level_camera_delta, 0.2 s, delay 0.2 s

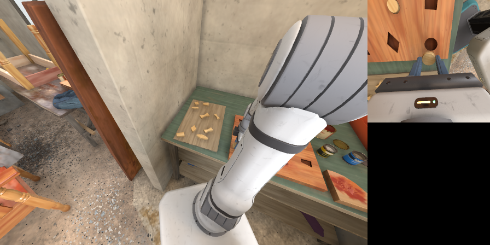R 283 554 361, -1 100 1, -34 0 -94, 35. Base. Camera 627, 0 73 68, 100 0 0

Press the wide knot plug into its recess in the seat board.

R524514482499504499490 B500500500
